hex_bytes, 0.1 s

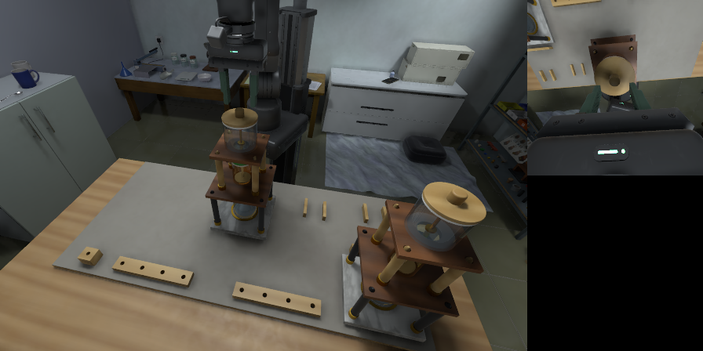R -49 243 522, 0 100 0, -98 0 21, 51. Base. Camera 655, 1 67 74, 100 -2 0

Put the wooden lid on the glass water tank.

7437FE778800800800886800800800
